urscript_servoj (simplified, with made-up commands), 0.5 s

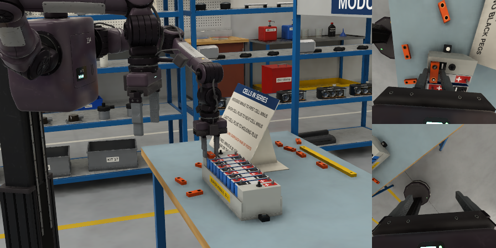R joints 152 55 -147 101 -84 30 121, 455 -379 365, 0 0 -100, 0 -100 0, 110. L joints 88 46 -109 95 -70 -3 79, 481 230 105, 0 0 -100, 87 49 0, 31. Torso joints 861. Base. Camera 808 -1437 638, -23 94 -24, 97 23 -3
right: servoj([2.6565, 0.9524, -2.5598, 1.7562, -1.4676, 0.5284, 2.1072])
right: rq_move(0)
left: servoj([1.5443, 0.7991, -1.9054, 1.6661, -1.2150, -0.0548, 1.3777])
left: rq_move(183)
set_torso([0.861])
set_base([0.000, 0.000, 0.0000])

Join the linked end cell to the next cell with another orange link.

right: servoj([2.6584, 0.9530, -2.5588, 1.7594, -1.4685, 0.5282, 2.1096])
left: servoj([1.5785, 0.9596, -1.8695, 1.7613, -1.2792, -0.0469, 1.4688])
left: rq_move(167)
set_base([0.000, 0.000, -0.0003])
